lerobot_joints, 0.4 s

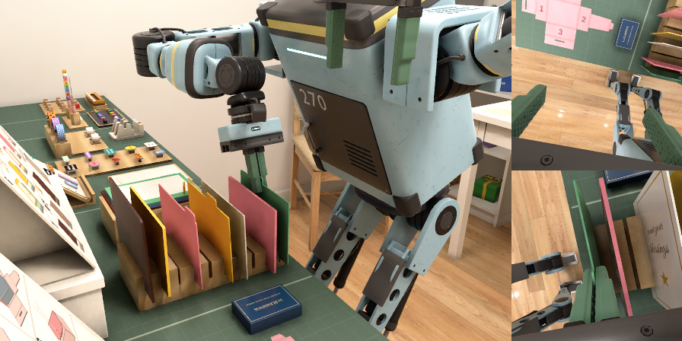R joints 112 11 -92 118 -99 71 18, 328 87 138, 0 33 -94, 100 0 0, 1. L joints 20 118 38 117 -49 102 -138, 330 353 402, 0 0 -100, 0 -100 0, 110. Torso joints 425. Base. Camera 738 810 506, -45 -81 -38, -87 49 0
{"right_j1.pos": 111.7, "right_j2.pos": 10.8, "right_j3.pos": -91.8, "right_j4.pos": 117.8, "right_j5.pos": -99.5, "right_j6.pos": 70.6, "right_j7.pos": 18.0, "right_grip.pos": 1, "left_j1.pos": 20.1, "left_j2.pos": 117.9, "left_j3.pos": 37.6, "left_j4.pos": 117.4, "left_j5.pos": -49.5, "left_j6.pos": 101.9, "left_j7.pos": -137.5, "left_grip.pos": 100, "t1.pos": 425.0, "forward.pos": 0.0, "left.pos": 0.0, "turn_left.pos": 0.0}

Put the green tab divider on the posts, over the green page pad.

{"right_j1.pos": 120.1, "right_j2.pos": 11.4, "right_j3.pos": -80.9, "right_j4.pos": 117.6, "right_j5.pos": -86.3, "right_j6.pos": 77.8, "right_j7.pos": 17.3, "right_grip.pos": 0, "left_j1.pos": 20.1, "left_j2.pos": 118.0, "left_j3.pos": 37.6, "left_j4.pos": 117.4, "left_j5.pos": -49.4, "left_j6.pos": 101.8, "left_j7.pos": -137.5, "left_grip.pos": 100, "t1.pos": 425.0, "forward.pos": 0.0, "left.pos": 0.1, "turn_left.pos": 0.0}
